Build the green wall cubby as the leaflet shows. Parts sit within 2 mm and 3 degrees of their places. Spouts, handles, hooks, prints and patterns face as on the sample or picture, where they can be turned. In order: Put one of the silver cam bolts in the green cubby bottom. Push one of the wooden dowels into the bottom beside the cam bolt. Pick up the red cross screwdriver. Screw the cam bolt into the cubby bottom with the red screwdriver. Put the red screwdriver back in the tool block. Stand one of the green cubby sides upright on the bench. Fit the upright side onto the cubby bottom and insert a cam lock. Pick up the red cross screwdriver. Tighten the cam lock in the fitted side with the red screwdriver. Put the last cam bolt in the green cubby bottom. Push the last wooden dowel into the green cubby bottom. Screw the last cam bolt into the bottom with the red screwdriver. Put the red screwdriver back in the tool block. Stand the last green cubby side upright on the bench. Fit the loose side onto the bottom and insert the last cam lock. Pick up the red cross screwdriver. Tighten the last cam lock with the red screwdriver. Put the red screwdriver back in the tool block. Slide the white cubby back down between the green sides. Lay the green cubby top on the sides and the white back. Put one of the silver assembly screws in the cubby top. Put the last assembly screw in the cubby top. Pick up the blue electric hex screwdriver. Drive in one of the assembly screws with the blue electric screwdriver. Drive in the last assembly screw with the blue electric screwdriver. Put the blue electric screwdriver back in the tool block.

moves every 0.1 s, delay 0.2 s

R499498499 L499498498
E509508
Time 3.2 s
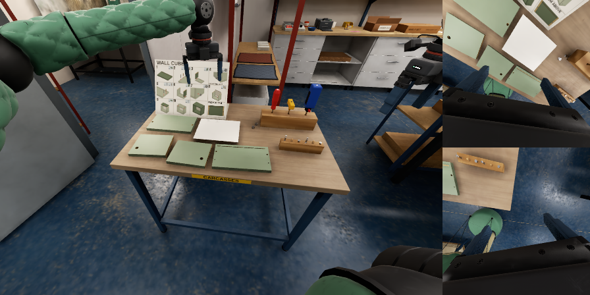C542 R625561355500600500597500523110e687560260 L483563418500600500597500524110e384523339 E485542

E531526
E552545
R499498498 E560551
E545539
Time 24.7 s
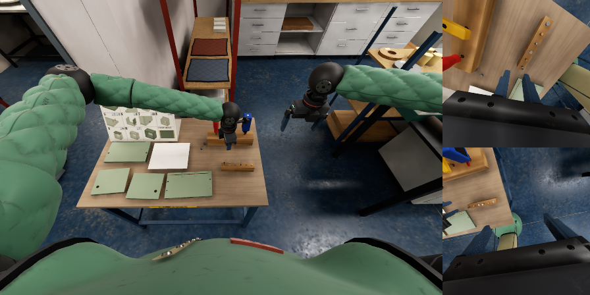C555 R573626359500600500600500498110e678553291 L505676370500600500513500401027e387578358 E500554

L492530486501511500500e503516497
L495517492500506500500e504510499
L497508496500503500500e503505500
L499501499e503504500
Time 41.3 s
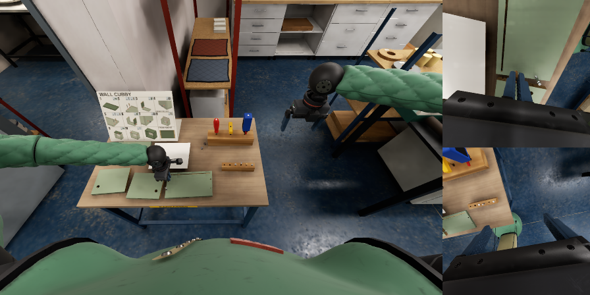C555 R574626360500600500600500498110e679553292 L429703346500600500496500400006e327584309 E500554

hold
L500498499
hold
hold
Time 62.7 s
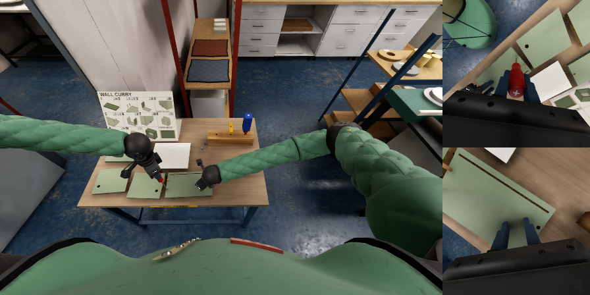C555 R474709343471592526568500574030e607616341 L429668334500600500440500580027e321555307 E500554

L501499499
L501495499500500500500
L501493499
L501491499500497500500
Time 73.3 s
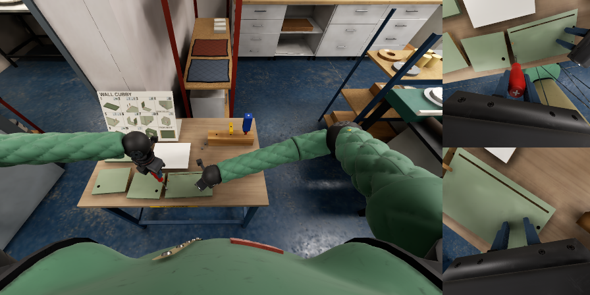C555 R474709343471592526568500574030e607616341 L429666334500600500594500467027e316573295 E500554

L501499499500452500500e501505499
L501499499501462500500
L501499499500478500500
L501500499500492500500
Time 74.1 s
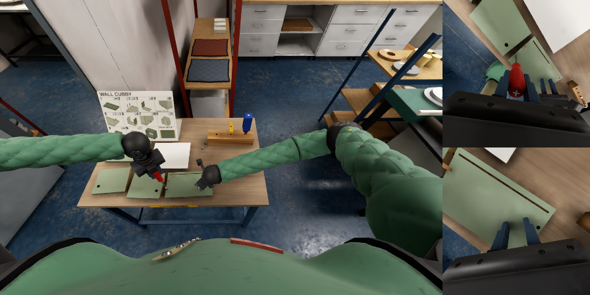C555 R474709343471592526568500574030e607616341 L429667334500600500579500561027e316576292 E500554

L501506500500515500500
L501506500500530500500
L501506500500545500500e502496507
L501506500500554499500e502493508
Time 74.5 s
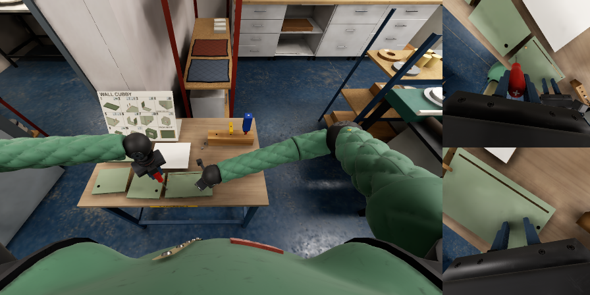C555 R474709343471592526568500574030e607616341 L429668334500600500584500554027e316577293 E500554

L501506499500557499500e503494508
L501506499501557499500e503495507
L501507499501558499500e503495507
L502507499501558499500e504496508
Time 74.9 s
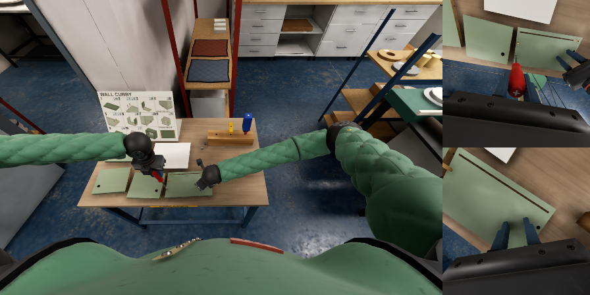C555 R474709344471592526568500574030e607616341 L429668334500600499596500474027e317572296 E500554

L502507499501557500500e503497508
L501507499500558499500e503496507
L501507499500558499500e502492508
L501507498501558499500
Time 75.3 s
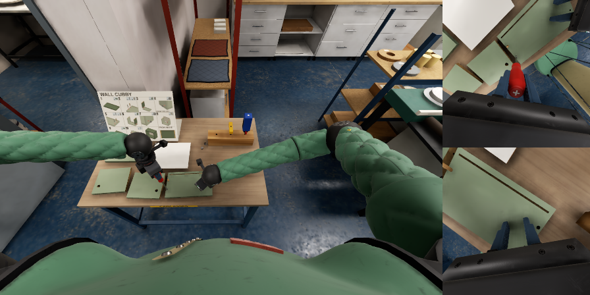C555 R474709344471592526568500574030e607616342 L429668335499600499554500416027e317570299 E500554

L501507498501557499500
L501507498500558499500e503493508
L501507499500558499500e504491510
L501508499500558499500e504491510
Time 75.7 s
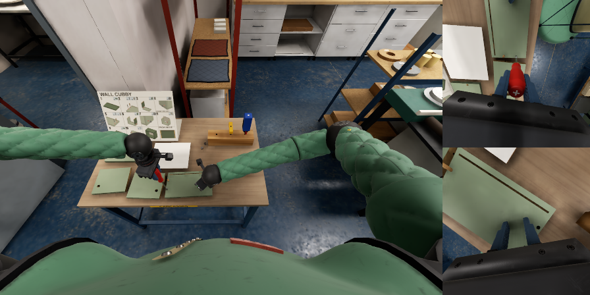C555 R474709344471592526568500574030e607616342 L429668334499600500462500407027e318565302 E500554

L501508498500558499500
L501508498500558499500
L501508498500558499500e506492511
L500508498500558499500e506490511
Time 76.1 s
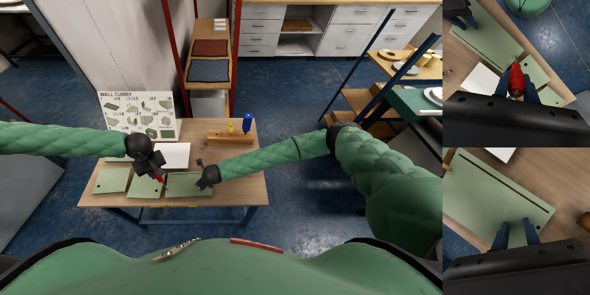C555 R474709344471592526568500574030e607616342 L429668334499600500406499466027e319560305 E500554

L500508499500558499500e506490511
L501508499500557499500e506492511
L501508499500550499500e503503504
L500508498500541499500e501507500
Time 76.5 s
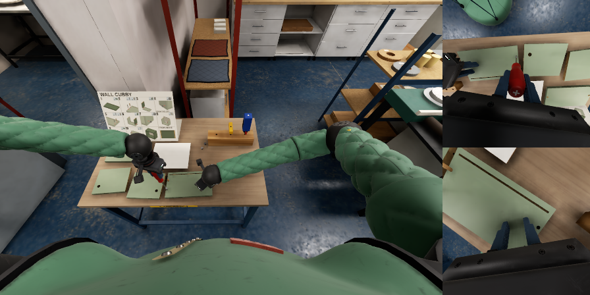C555 R474709344471592526568500574030e607616342 L429669334499600500412500547027e321555309 E500554

L500508498501524499500
hold
hold
L501508499500502500500
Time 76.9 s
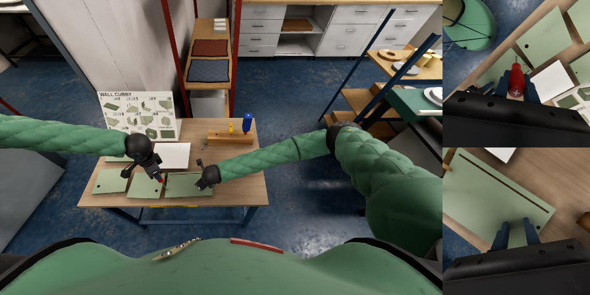C555 R474709344471592526568500574030e607616341 L429669334499600500443500582027e321556308 E500554

hold
hold
L500503499500500499500
L500499499500499499500
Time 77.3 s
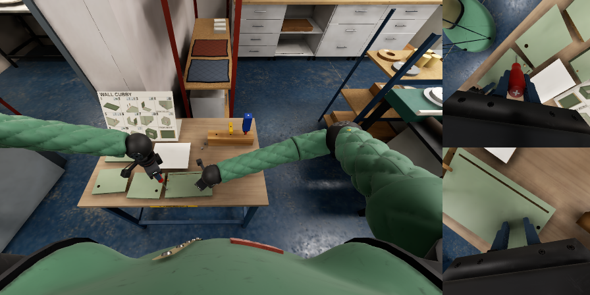C555 R474709343471592526568500574030e607616341 L429669334499600500443499582027e321555308 E500554

L501495498500498500500
L502493498501496500500
L502494499500486500500
L501497499500473500500
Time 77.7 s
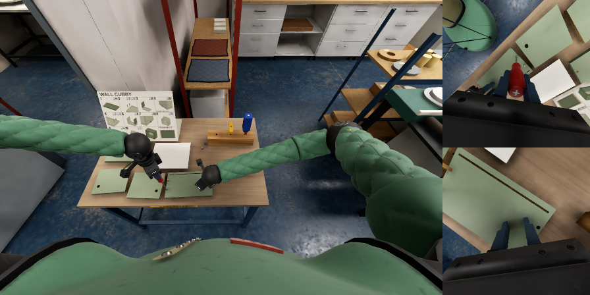C555 R474709343472592526568500574030e607616341 L429668334500600500442500581027e321555307 E500554

L501498499500459500500
L501499499500449500500e498511495
L501499499500445500500
L501499499500443500500e500511496
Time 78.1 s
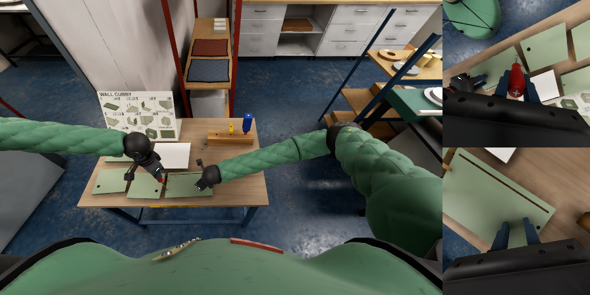C555 R474709343471592526568500574030e607616341 L429666334500600500411500546027e319559304 E500554

L501499499500443500500
L501499500500445500500
L501500499500444501500e500510498
L501500499500444501500
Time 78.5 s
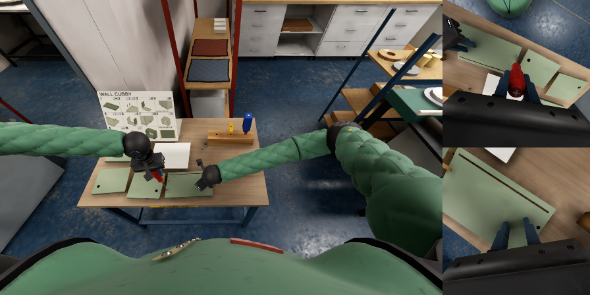C555 R474709343471592526568500574030e607616341 L429666334500600500407500464027e318563300 E500554

L501499499500445500500e499508496
L500499499500443500500
L501499499500444500500
L501499499500444500500e500508497
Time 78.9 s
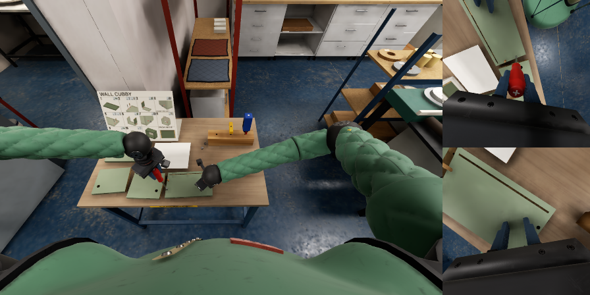C555 R474709343471592526568500574030e607616341 L429666334500600500464500407027e317567298 E500554

L501499500500444500500
L501499500500443500500
L501499499500443500500e500509496
L501499499500444500500
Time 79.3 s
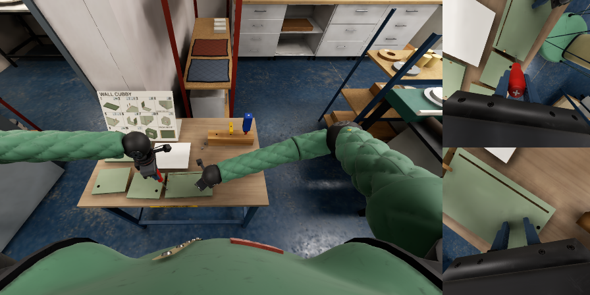C555 R474709343471592526568500574030e607616341 L429666334500600500545500411027e317571296 E500554

L501499499500444500500e501507498
L501499499500444500500
L500499499500444500500
L500499499500445500500e501507497
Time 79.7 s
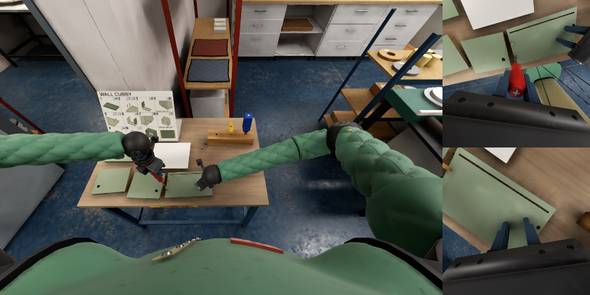C555 R474709343471592526568500574030e607616341 L429666334500600500597500474027e316574294 E500554

L501499499500451500500
L501499499500461500500
L501499500501479501500
L501500499500492501500
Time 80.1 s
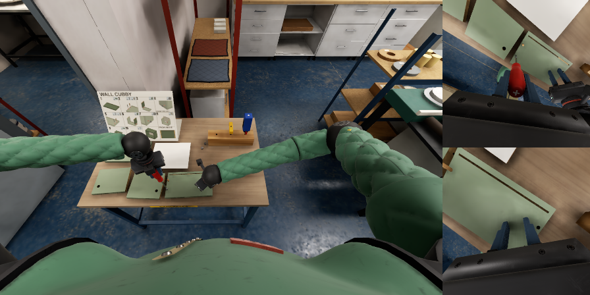C555 R474709343471592526568500574030e607616341 L429667334500600500591500542027e316576292 E500554

L501502499500499500500
L501504500
L501505500
L501506499500502500500
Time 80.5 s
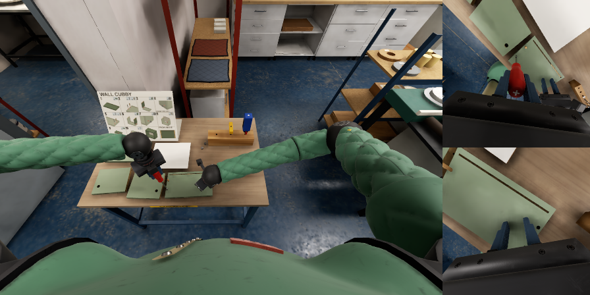C555 R474709343471592526568500574030e607616341 L429667334500600500581500559027e316578292 E500554

L501506499500515500500e502499505
L501507499500531500500e501497506
L501507499500544499500e503496507
L501507499500554499500e502495507
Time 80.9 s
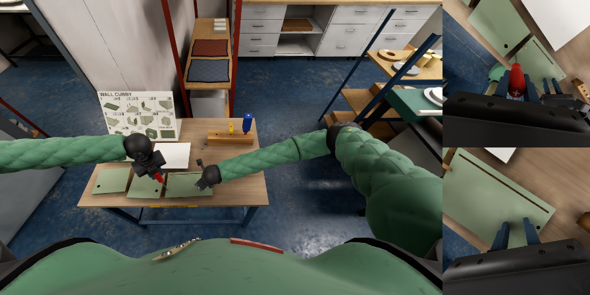C555 R474709344471592527568500574030e607616341 L429669334499600500588501547027e316577294 E500554

L501507499500557499500e503496507
L501507499500559499500e503496507
L501507499501558499500e503495507
L501507499501558500500e503495508
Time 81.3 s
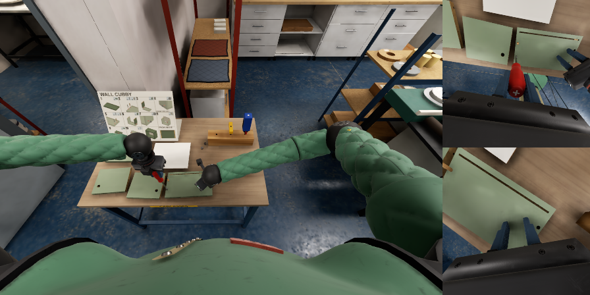C555 R474709344471592526568500574030e607616342 L429668335500600500598500482027e316574295 E500554

L502507499501559500500e503495509
L501507499500559499500e504494509
L501507499500559499500e503494508
L501507498501559499500e503494507
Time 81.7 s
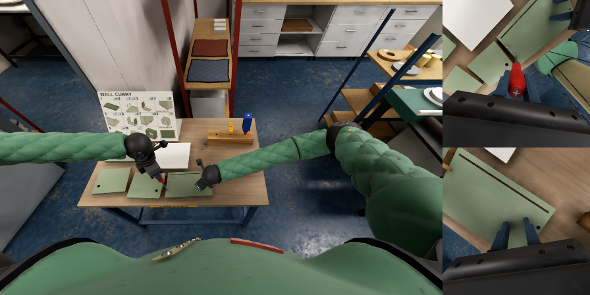C555 R474709344471592526568500574030e607616342 L429669335499600500552500415027e317571298 E500554

L501507498501558499500e503493508
L501507498500557499500
L501507498500558499500
L501507498501560499500e506493510
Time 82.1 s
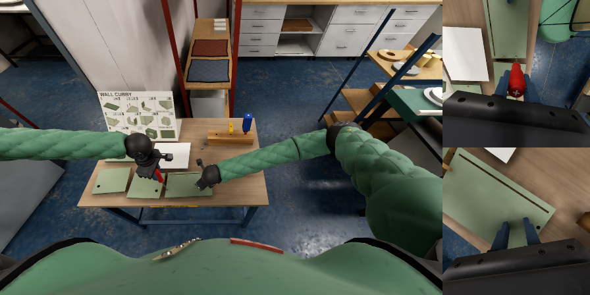C555 R474709344471592526568500574030e607616342 L429669335500600499461499408027e318566301 E500554

L501507498500559499500e505491511
L501507499500558500500e505491512
L501507498500558500500e505493511
L501507498500558499500e507491512
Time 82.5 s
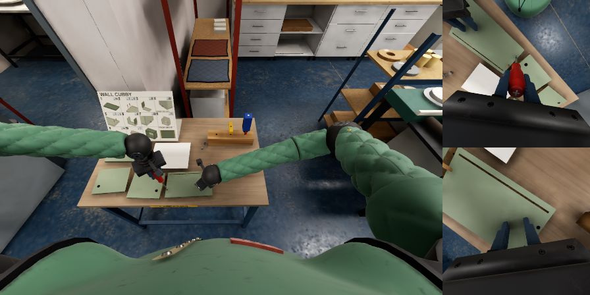C555 R474709344471592526568500574030e607616342 L429669334500600500409499459027e319562304 E500554

L501507498500559499500e507491512
L501507499500557499500
L500507499500551499500e503503503
L500507498500541499500e501506500
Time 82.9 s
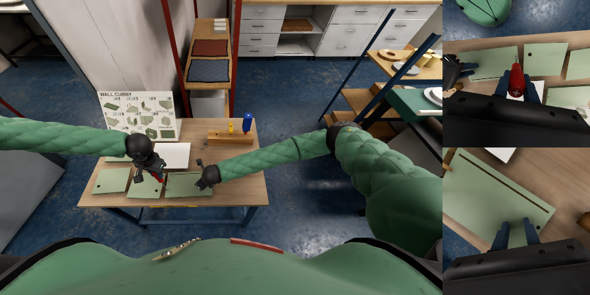C555 R474709344471592526568500574030e607616341 L429669334499600500413499549027e321556308 E500554

L500507498501524499500
hold
hold
L501503499500501500500
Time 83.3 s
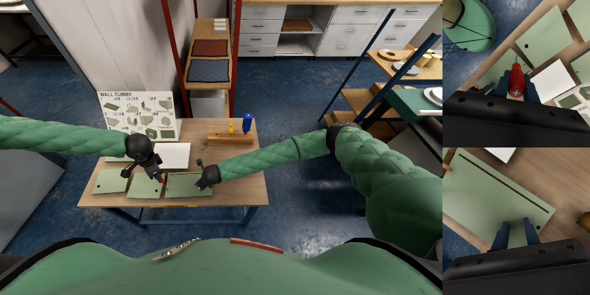C555 R474709343471592526568500574030e607616341 L429669334500600500445500583027e321556307 E500554

L501499499500500500500
L501495498500499500500
L501493498501497500500
L502494498501486500500
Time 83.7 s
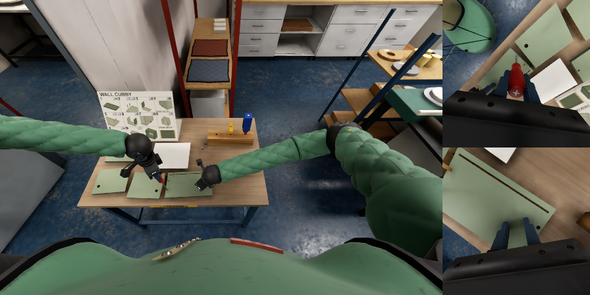C555 R474709343471592526568500574030e607616341 L429669334500600499445500583027e321556307 E500554

L502497498500472500500
L501499499500459500500
L501499500500450500500e498509496
L501499500500445500500
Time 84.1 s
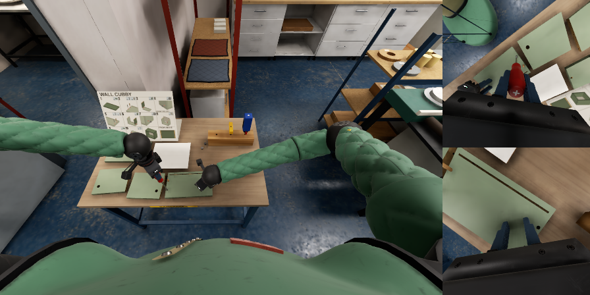C555 R474709343471592526568500574030e607616341 L429667334500600500423500564027e319559304 E500554

L501499499500444500500
L501499499500445500500e500510496
L501499499500444500500
L501499499500444500500
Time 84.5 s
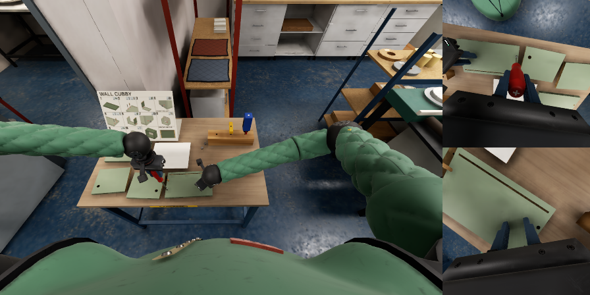C555 R474709343471592526568500574030e607616341 L429667333500600500401500487027e318563301 E500554

L501500499500444500500e499509496
L501499500500444500500
L501499500500443501500
L501499499500444501500e500509498
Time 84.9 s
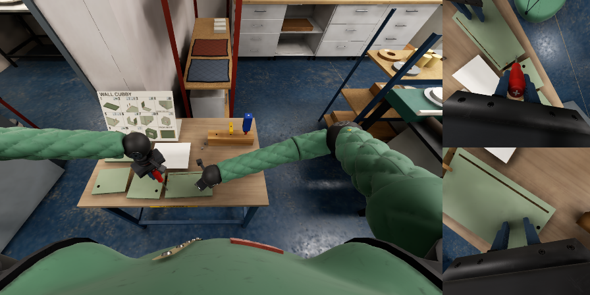C555 R474709343471592526568500574030e607616341 L429667334501600500443500418027e317567298 E500554

L501499499500444500500
L501499499500444500500
L501499499500444500500e500506498
L501499499500443500500
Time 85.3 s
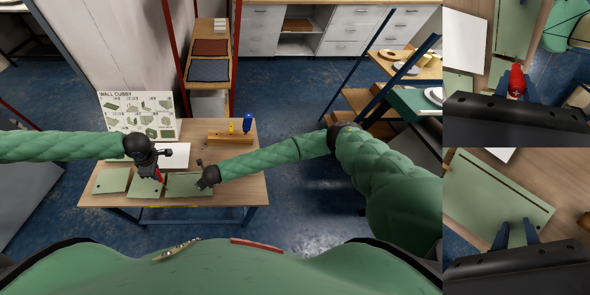C555 R474709343471592526568500574030e607616341 L429667334500600500523500403027e317571296 E500554

L501499500501445500500
L501499499500443500500
L500499499500443500500e500508496
L500499499500445500500
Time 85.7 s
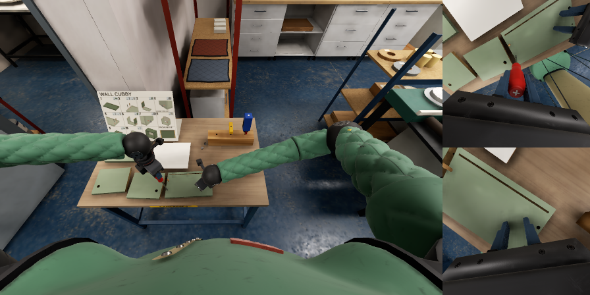C555 R474709343471592526568500574030e607616341 L429667334500600500588500453027e316574294 E500554

L501499500501446500500e500506498
L501499499501453500500
L501498499500462500500
L501499499500478500500
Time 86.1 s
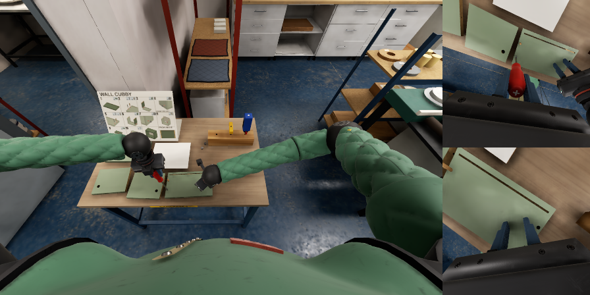C555 R474709343471592526568500574030e607616341 L429667334500600500597500523027e316576292 E500554

L501500499500492500500
L501502500
L501504500
L501506499
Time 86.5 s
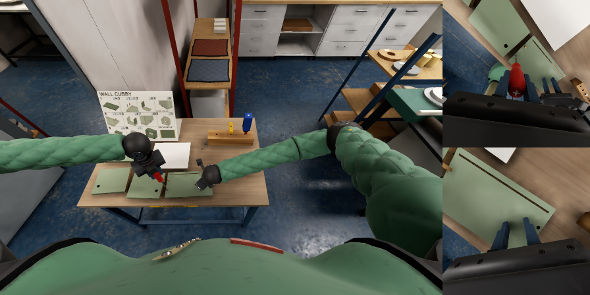C555 R474709343471592526568500574030e607616341 L429667334500600500583500556027e316578291 E500554

L501507499
L501507499500504500500
L501507499500507500500
L501507499500509500500
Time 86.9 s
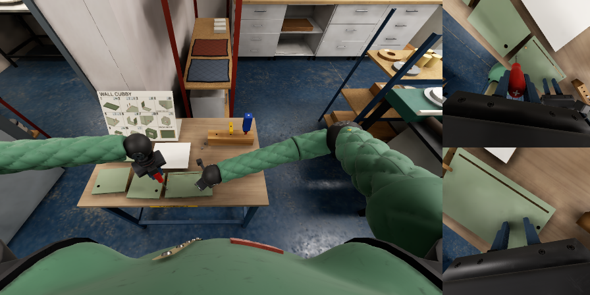C555 R474709343471592526568500574030e607616341 L429669334499600500583501556027e316579292 E500554

L500507499500509499500
L500507499500506499500
hold
L501507499501502500500
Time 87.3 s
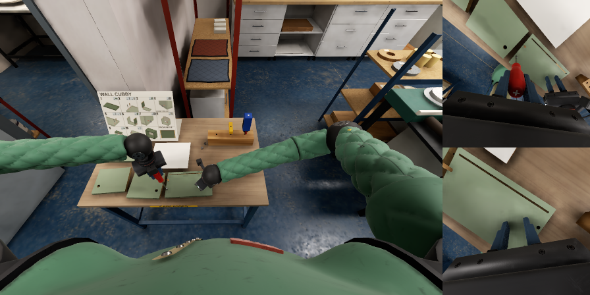C555 R474709344471592526568500574030e607616342 L429669334500600500588500547027e316578292 E500554

hold
L501507499
L501507499500502500500
L501507499500506500500
L501507498501510500500e502499504
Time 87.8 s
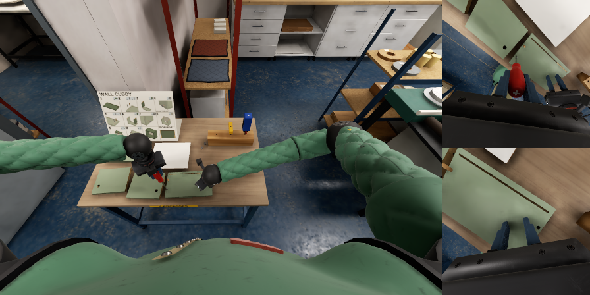C555 R474709344471592526568500574030e607616342 L429669335500600500589500546027e316578293 E500554

L501507498501512500500
L501507499500513500500
L501507499500513500500
L501507499500512500500
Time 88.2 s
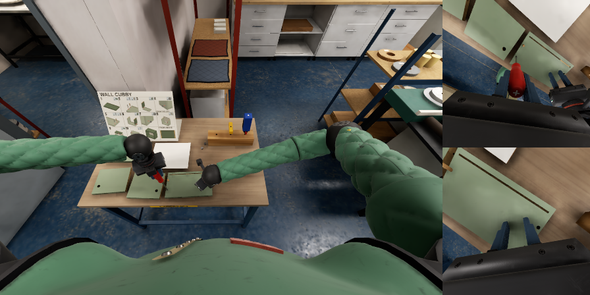C555 R474709344471592526568500574030e607616342 L429669334499600500595501532027e316578294 E500554

L501507499501512499500
L501507498501512499500
L501507499501512500500
L501507499500512500500
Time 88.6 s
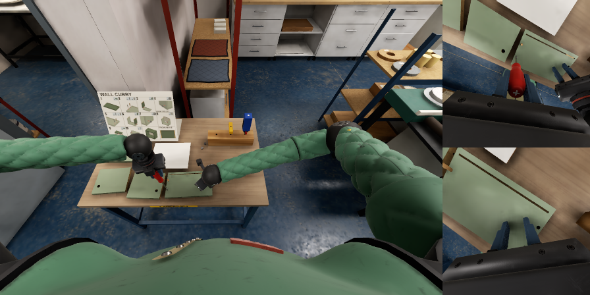C555 R474709344471592526568500574030e607616341 L429669334500600500598500519027e316577293 E500554

L501507499500513500500
L501507499501513500500
L501507499500512500500
L501507499500512499500
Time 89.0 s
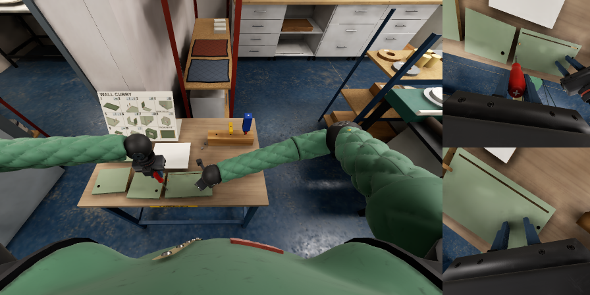C555 R474709344471592526568500574030e607616341 L429669334499600500600501501027e316577294 E500554

L501507499501512499500
L501507498501512500500
L501507499500512500500e501499505
L501507499500513500500
